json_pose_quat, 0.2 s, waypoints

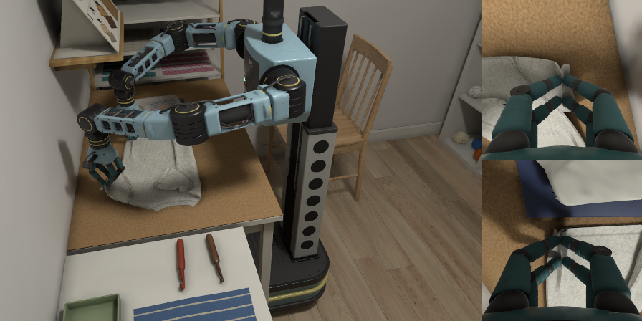R 532 -163 808, 0 0 -100, -100 0 0, 0, tips 19 -10 129, 19 6 128, -19 8 129, -19 -8 129. L 601 121 834, 0 0 -100, 88 -47 0, 0, tips 19 9 129, 19 -7 128, -19 -7 128, -19 8 129. Base. Camera 407 1158 1640, -17 -78 -60, -98 21 0
{"right": {"position": [0.532, -0.163, 0.808], "rotation": [0.001, 0.708, -0.706, 0.000], "gripper": 0.000, "thumb": [0.019, -0.010, 0.129], "index": [0.019, 0.006, 0.128], "middle": [-0.019, 0.008, 0.129], "ring": [-0.019, -0.008, 0.129]}, "left": {"position": [0.601, 0.121, 0.834], "rotation": [0.000, -0.858, -0.513, -0.001], "gripper": 0.000, "thumb": [0.019, 0.009, 0.129], "index": [0.019, -0.007, 0.128], "middle": [-0.019, -0.007, 0.128], "ring": [-0.019, 0.008, 0.129]}, "base": [0.000, 0.000, 0.000]}

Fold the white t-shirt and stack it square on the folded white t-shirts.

{"right": {"position": [0.514, -0.163, 0.823], "rotation": [0.001, 0.706, -0.709, 0.000], "thumb": [0.019, 0.010, 0.118], "index": [0.019, -0.023, 0.108], "middle": [-0.019, -0.022, 0.108], "ring": [-0.019, 0.023, 0.108]}, "left": {"position": [0.555, 0.123, 0.870], "rotation": [-0.005, -0.809, -0.588, -0.010], "thumb": [0.019, -0.011, 0.118], "index": [0.019, 0.022, 0.108], "middle": [-0.019, 0.022, 0.108], "ring": [-0.019, -0.022, 0.109]}}
